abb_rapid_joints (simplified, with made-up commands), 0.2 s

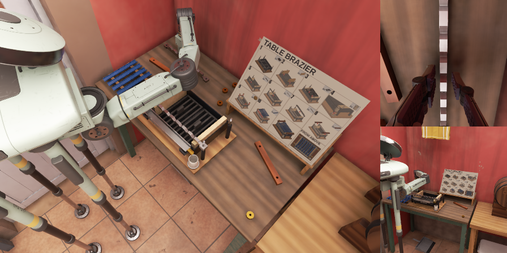R joints 5 99 -95 74 100 -88 -34, 747 327 38, 0 0 -100, 98 22 0, 28. Torso joints 618. Base. Camera 281 -621 1022, 25 48 -84, 89 -46 0
MoveAbsJ [4.8,99.3,-95.1,74.1,100.3,-87.8,-33.9], v10, fine, tool0;
g_MoveTo 27.9;
Set_torso [618.4];
Set_base [0.0,0.0,0.0];

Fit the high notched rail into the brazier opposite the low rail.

MoveAbsJ [4.9,98.0,-95.6,74.5,99.1,-86.9,-33.7], v80, fine, tool0;
Set_base [0.0,-0.1,0.0];
